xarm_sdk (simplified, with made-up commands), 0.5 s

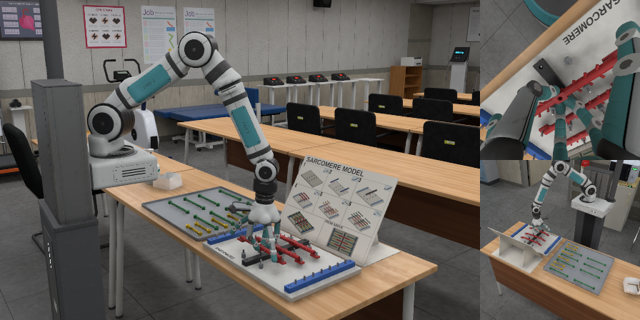R 419 -301 786, -5 5 -100, 100 7 -5, 11, tips 0 -14 145, 110 -36 131, 7 11 144, -7 11 145, -109 -36 132. Base. Camera -332 -1441 1404, 50 83 -24, 86 -51 -1
arm.set_servo_cartesian([419.4, -301.4, 786.0, -177.3, -2.9, 93.8])
arm.set_gripper_position(59)
arm.move_thumb(0.0, -14.0, 144.8)
arm.move_index(109.6, -35.9, 131.1)
arm.move_middle(7.0, 11.2, 144.4)
arm.move_ring(-7.0, 11.2, 144.9)
arm.move_little(-109.4, -35.8, 131.6)
base.move(0.0, 0.0, 0.0)

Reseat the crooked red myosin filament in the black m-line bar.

arm.set_servo_cartesian([420.4, -302.0, 780.6, -178.8, -3.1, 94.4])
arm.set_gripper_position(65)
arm.move_thumb(0.0, 14.6, 122.3)
arm.move_index(111.2, -36.5, 129.4)
arm.move_middle(-3.8, -12.1, 126.5)
arm.move_ring(3.2, -13.6, 126.7)
arm.move_little(-111.5, -36.6, 129.7)
base.move(-0.1, -0.1, 0.0)
